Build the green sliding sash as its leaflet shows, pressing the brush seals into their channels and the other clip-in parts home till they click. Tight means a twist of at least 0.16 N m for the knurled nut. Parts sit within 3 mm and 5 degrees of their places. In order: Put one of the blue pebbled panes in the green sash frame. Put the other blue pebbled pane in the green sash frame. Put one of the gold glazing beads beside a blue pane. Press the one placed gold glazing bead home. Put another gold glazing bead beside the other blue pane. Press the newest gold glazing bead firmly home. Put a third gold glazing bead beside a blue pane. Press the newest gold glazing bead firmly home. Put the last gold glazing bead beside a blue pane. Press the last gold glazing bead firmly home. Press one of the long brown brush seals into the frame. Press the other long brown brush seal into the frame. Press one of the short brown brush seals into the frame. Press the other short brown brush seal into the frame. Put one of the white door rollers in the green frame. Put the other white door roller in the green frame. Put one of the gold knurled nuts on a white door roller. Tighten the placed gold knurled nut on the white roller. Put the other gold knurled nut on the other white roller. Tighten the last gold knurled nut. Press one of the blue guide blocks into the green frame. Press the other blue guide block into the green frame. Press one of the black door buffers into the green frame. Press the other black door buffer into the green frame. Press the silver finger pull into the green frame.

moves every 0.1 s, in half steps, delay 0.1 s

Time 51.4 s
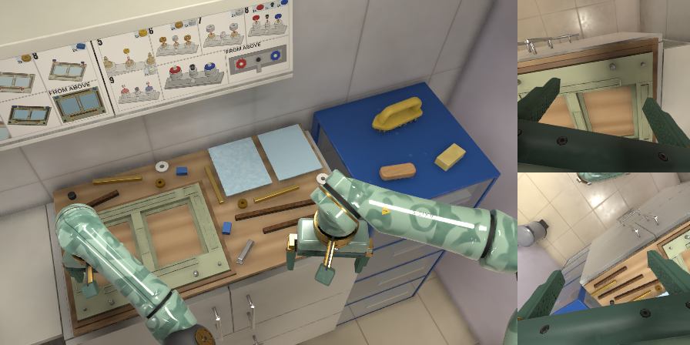C554 R527700342500600500400500504110e593643312 L417741355500600500400500505110e467715310

hold
E502490
E507466
E513437
E517420
E516425
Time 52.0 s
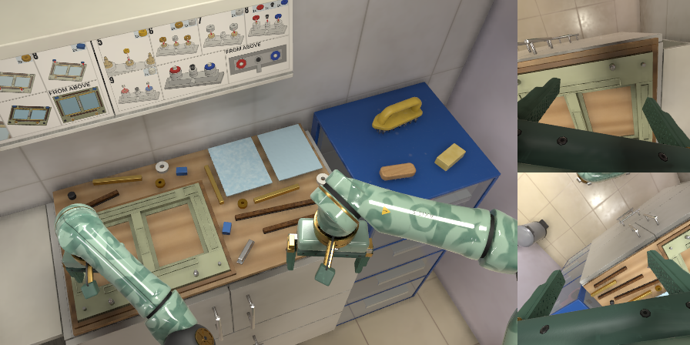C554 R527700342500600500400500504110e593643312 L417741355500600500400500505110e467715310

E511450
hold
hold
hold
hold
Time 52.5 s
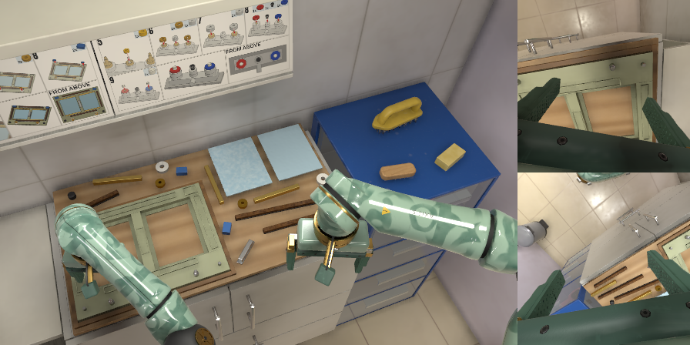C554 R527700342500600500400500504110e593643312 L417741355500600500400500505110e467715310

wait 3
B501499501
B504497503
R500500500 L500500500 B506494506
B509492508
B511489510
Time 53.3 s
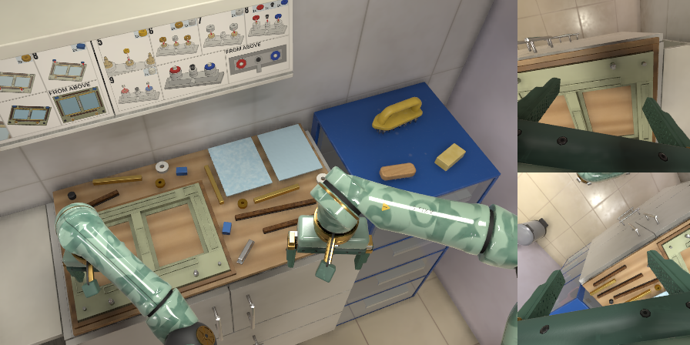C554 R527700344500600500400500503110e594643315 L418741356500600500400500503110e468715312

B514487511
B516486513
B518484515
B519482517
B521481519
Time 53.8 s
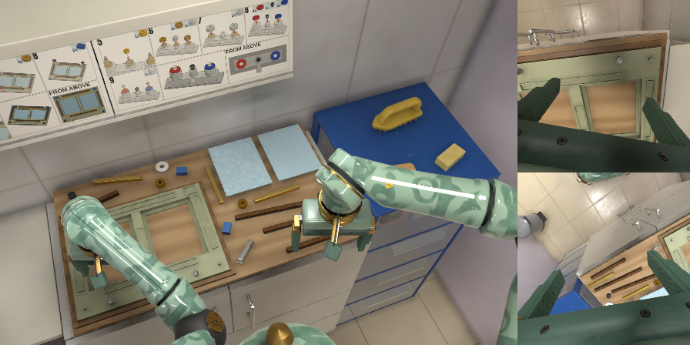C554 R530700354500600500400500498110e598643328 L420741360500600500400500498110e473715318

B523480520
B525478521
B526477522
B526476523
R501498498 L501498498 B527475524
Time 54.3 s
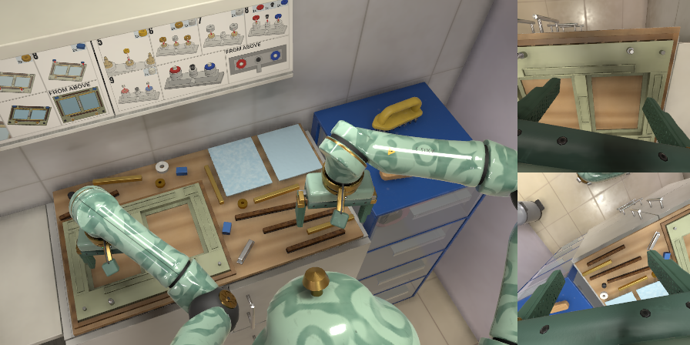C554 R533700369500600500401500490110e602643349 L423741366500600500400500490110e478715329

B528474524
B529475524
B528475524
B528475525
B528475524
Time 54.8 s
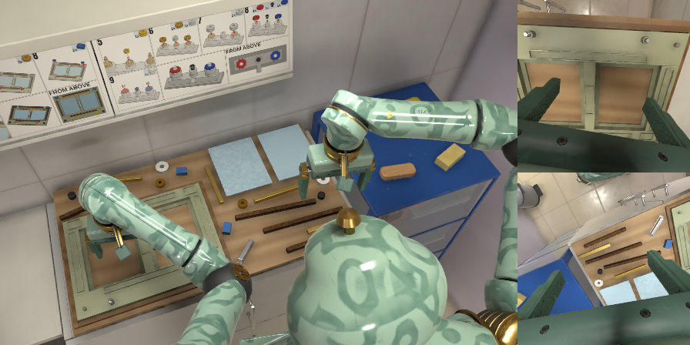C554 R535700386500600500402500481110e606643372 L425741373500600500402500481110e484715341

B527476523
B526476522
B525477522
B524478521
B522480519
